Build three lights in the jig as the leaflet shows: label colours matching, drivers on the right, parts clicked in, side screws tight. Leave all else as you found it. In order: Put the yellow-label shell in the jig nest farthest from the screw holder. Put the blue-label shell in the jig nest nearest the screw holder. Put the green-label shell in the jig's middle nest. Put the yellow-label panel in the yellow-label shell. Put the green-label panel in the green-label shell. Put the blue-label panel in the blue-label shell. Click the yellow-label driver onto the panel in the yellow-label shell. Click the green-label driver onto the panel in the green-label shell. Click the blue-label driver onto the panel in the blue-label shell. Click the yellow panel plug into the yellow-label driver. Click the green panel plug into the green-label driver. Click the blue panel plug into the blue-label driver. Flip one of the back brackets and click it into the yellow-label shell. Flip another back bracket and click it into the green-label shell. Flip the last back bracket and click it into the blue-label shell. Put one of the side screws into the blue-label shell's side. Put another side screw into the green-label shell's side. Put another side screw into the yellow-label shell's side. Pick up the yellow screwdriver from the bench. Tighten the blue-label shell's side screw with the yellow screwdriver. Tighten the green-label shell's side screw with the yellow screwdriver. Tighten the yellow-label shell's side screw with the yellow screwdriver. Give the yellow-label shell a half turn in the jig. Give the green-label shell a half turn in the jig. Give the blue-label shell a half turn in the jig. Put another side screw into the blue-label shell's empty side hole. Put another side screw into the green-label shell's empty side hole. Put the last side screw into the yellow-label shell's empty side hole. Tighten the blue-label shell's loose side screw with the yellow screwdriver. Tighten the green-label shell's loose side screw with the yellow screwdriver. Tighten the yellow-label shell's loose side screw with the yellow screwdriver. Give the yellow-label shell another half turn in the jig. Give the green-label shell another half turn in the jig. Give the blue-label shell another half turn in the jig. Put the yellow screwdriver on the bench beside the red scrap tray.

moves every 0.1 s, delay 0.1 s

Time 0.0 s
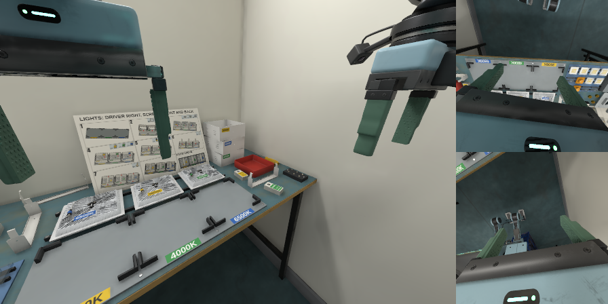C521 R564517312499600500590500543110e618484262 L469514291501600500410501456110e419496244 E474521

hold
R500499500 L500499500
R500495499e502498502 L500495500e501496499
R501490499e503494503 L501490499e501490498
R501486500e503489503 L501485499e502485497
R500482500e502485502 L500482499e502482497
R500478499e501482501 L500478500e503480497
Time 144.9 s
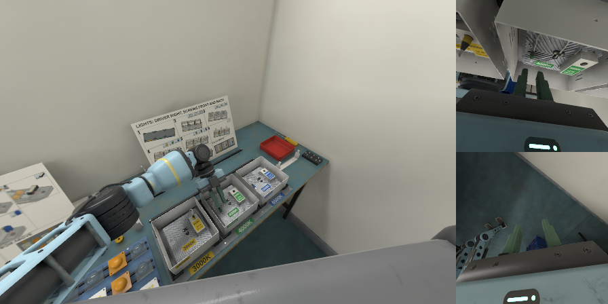C542 R685629296498600500599502487041e648538240 L494639333539576449579500561018e434583297 E492542

hold
hold
L497512499
L495524498499499500500
L496526498
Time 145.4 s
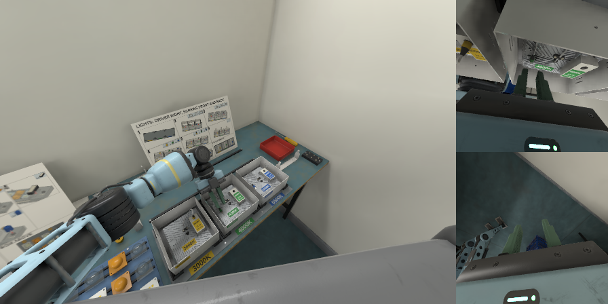C542 R685629296498600500599502487041e648538240 L493643333539576449579500561018e434583297 E492542

L498520500
L499512500
hold
hold
L500502500500500501482
hold
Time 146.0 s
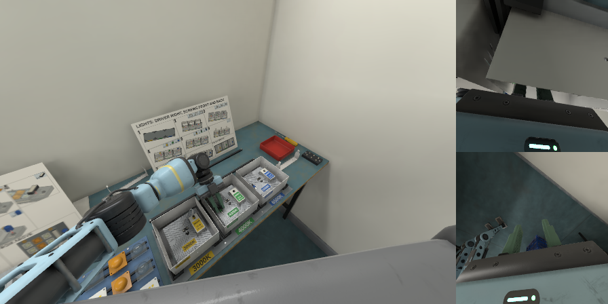C542 R685629296498600500599502487041e648538240 L493650333540576448579501561019e438586296 E492542

hold
hold
hold
hold
L500489503501500500500
L501479506503501501500e489489505
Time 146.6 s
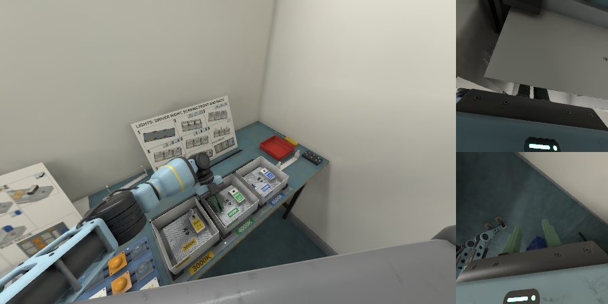C542 R685629296498600500599502487041e648538240 L493649333539576448579501561009e438586295 E492542

L501480507510504503500
L501491505517506505500
L501498505521507507500
L501500506523508507500
L501501506524509507500
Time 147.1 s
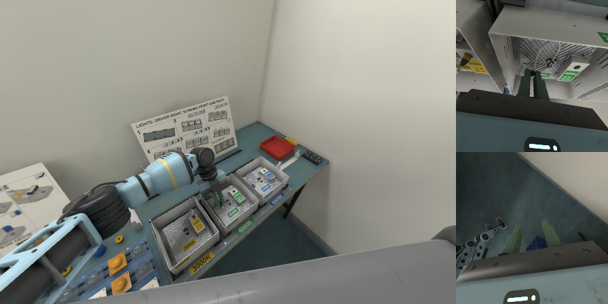C542 R686629296498600500599502487041e648538240 L493643336528591468585493552008e429582297 E492542

L502501506524509507500
L502499506524508507500
L501499506524508508500
L502499506523508508500e494491502
L502498506523509508500
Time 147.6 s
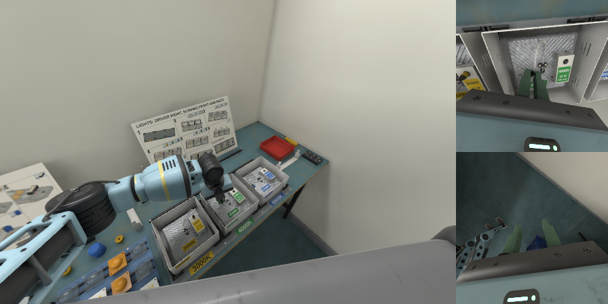C542 R685629296498600500599502487041e648538240 L494643340510599512594486530008e422578297 E492542

L502497507524509507500
L502498506524508507500
L503497506524508508500
L504496506524509508500
L503496506524509507500
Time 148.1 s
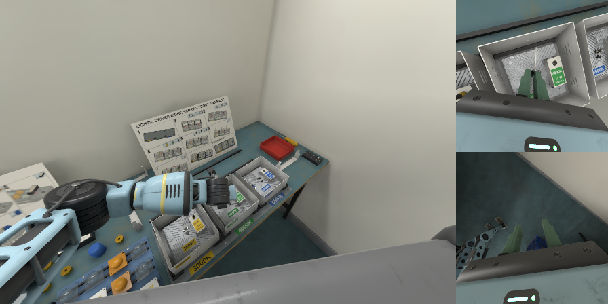C542 R685629296498600500599502487041e648538240 L496641343502587549599491511008e422577298 E492542

L503495506523508507500
L503495504519507506500
L503496503515505505500
L502498501508503502500
hold
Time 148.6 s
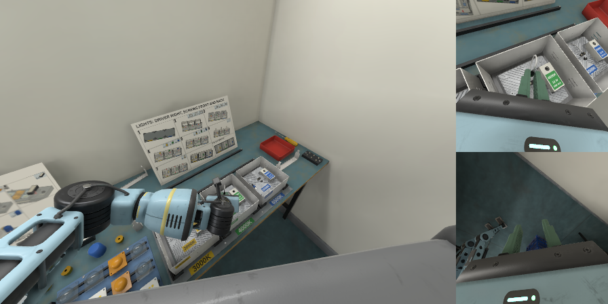C542 R685629296498600500599502487041e648538240 L497639345502565576600501497008e424578297 E492542

hold
hold
hold
L508500507
L517500514501499501500
L521500516
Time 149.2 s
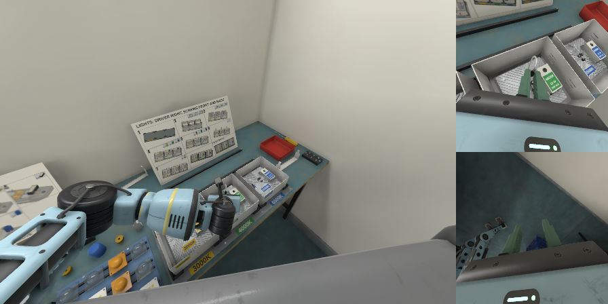C542 R686629296498600500599502487041e648538240 L499639347502565576600501496008e425578298 E492542

L520500514
L514502510
L507505505
L502504502
L500502500
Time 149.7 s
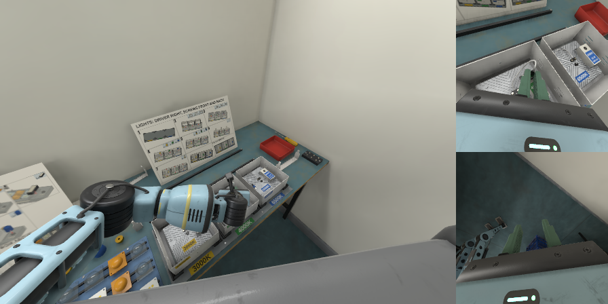C542 R685629296498600500599502487041e648538240 L507640353501564577600501497008e435579299 E492542

hold
hold
L500500500
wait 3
L501500499
hold
hold
L500504500
L500507500
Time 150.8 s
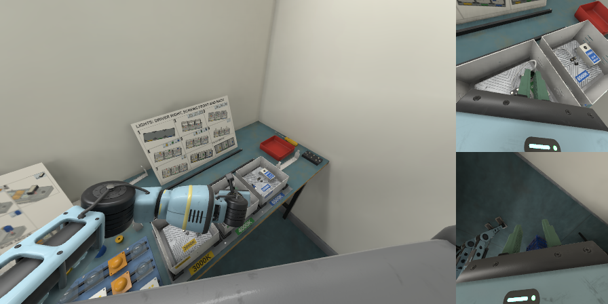C542 R685629296498600500599502487041e648538240 L507641353501564577600501497008e435580298 E492542

L500506500
hold
hold
L500507500
L500511500
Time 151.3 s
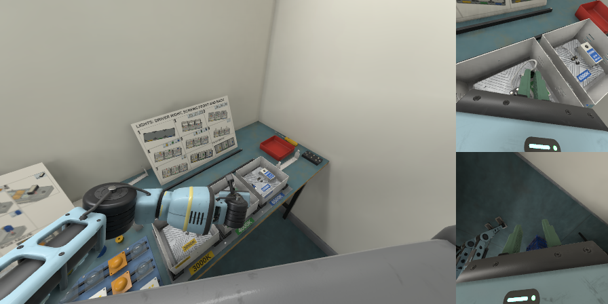C542 R685629296498600500599502487041e648538240 L507642353501564577600501497008e435580298 E492542

L500510500
hold
L500500500
L500496500
L500495500
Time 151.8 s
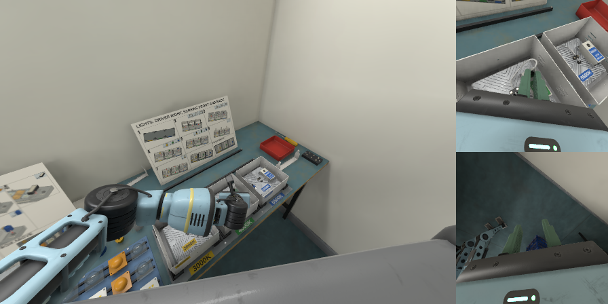C542 R685629296498600500599502487041e648538240 L507644353501563577600501497008e436581298 E492542

hold
hold
hold
hold
L500502500
L500503500500500500516
